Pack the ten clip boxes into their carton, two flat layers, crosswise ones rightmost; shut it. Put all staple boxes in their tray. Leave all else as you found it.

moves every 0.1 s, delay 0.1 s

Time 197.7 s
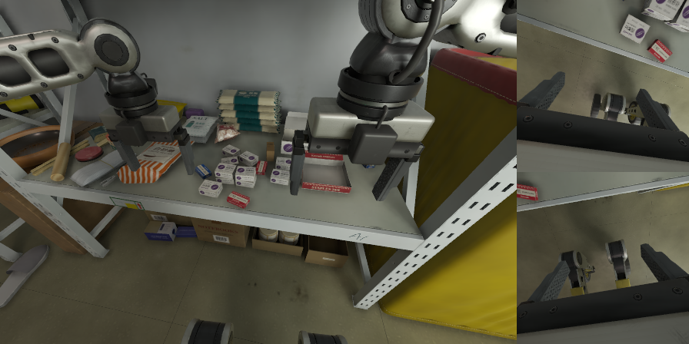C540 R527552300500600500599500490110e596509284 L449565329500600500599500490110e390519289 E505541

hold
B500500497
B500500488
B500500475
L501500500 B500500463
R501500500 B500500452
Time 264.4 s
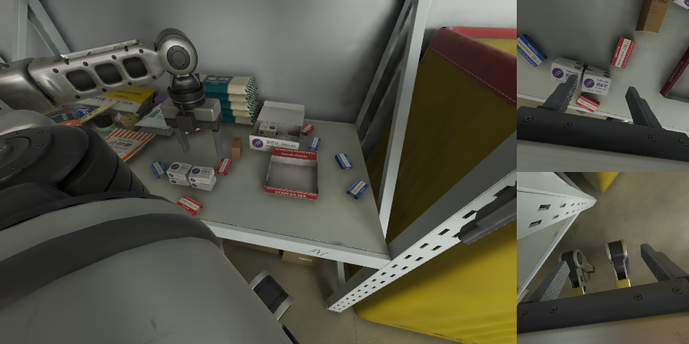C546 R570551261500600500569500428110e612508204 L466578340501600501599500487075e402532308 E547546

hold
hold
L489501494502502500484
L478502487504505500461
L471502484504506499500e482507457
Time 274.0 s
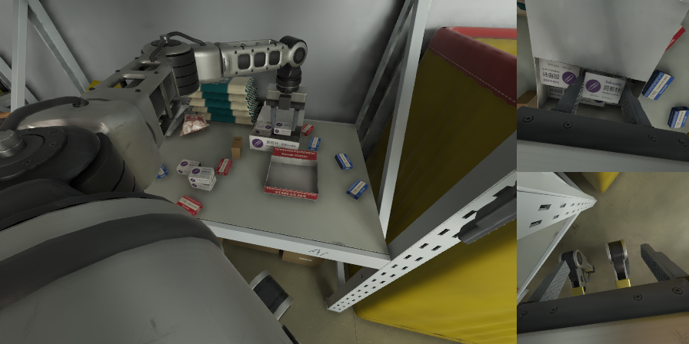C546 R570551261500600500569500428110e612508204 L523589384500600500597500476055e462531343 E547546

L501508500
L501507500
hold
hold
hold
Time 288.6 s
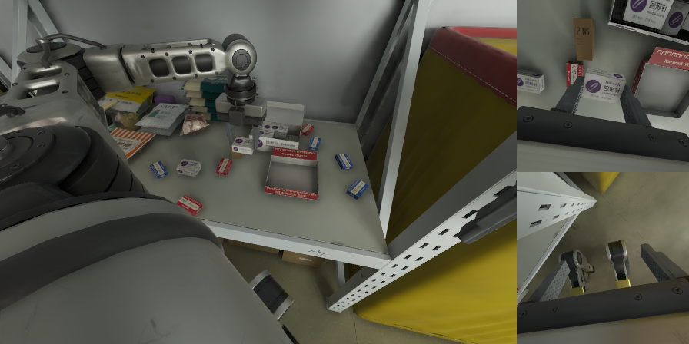C546 R570551261500600500569500428110e612508204 L494582354500600499597500475055e424529330 E547546

L542497529e543492520
L542496529e545493517
L541498528
L533498523
L524498517
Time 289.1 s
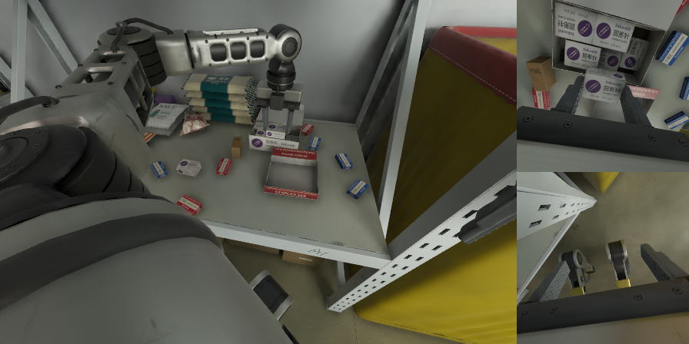C546 R570551261500600500569500428110e612508204 L517581370500600499597500476055e448526341 E547546

L513499510
hold
hold
hold
hold
hold
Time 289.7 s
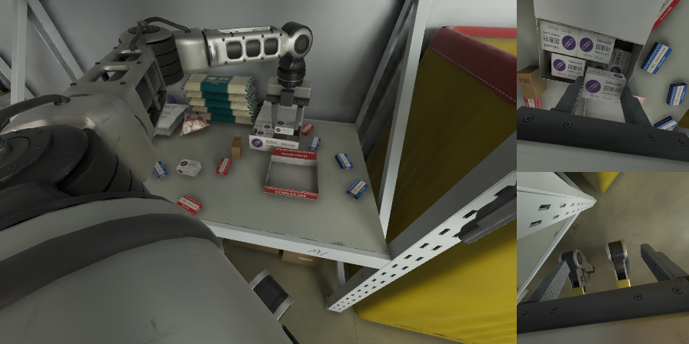C546 R570551261500600500569500428110e612508204 L522581373500600500597500476055e456526343 E547546

L500510500
L499519500
L497519501
L494513502500499500500
L491507503
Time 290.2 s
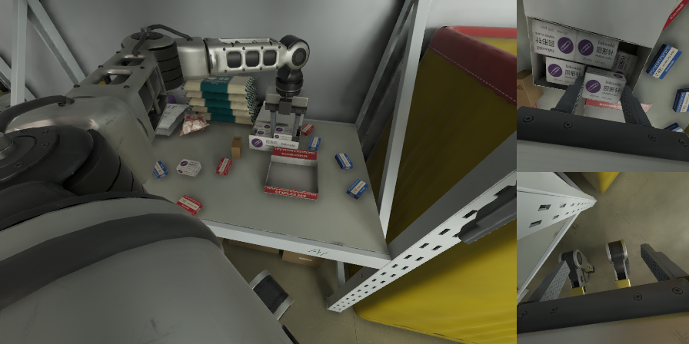C546 R570551261500600500569500428110e612508204 L521587373500600500597500476055e456528343 E547546

L489502504500500500500
L492499503
hold
L505500499
L511502498
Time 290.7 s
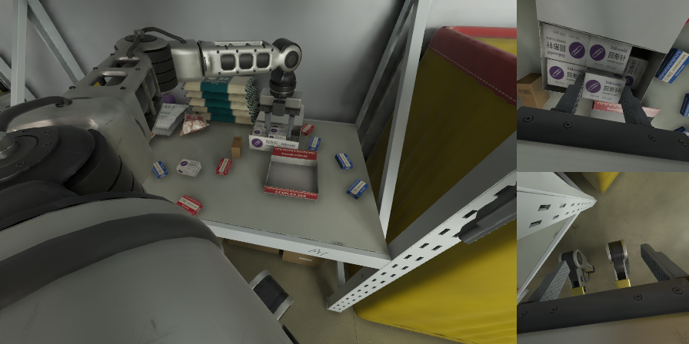C546 R570551261500600500569500428110e612508204 L517588375500600500597500477055e453529342 E547546

L509505498
L504508499
L500508500
L500506500
L500503500
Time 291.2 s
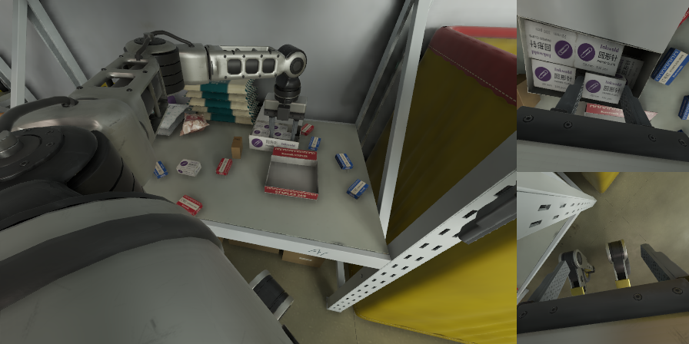C546 R570551261500600500569500428110e612508204 L520591374500600500597500477055e455530343 E547546

hold
hold
L500500500500500500510
L500500500500500500505
hold
hold
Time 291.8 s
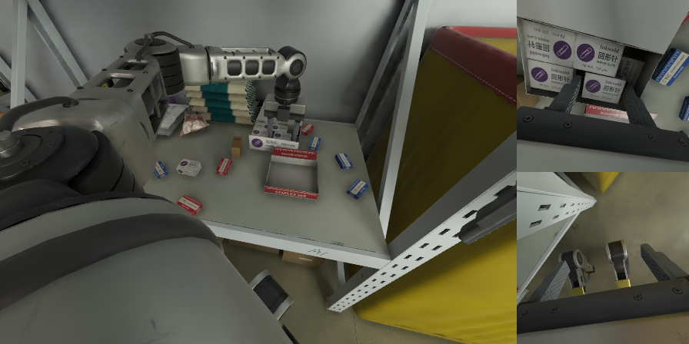C546 R570551261500600500569500428110e612508204 L520592374500600500597500477061e455530343 E547546

hold
hold
Re500499500 L500498500501500507500e512494501
L500495500503500513500
L501493500504500513500
L499495500503500511500
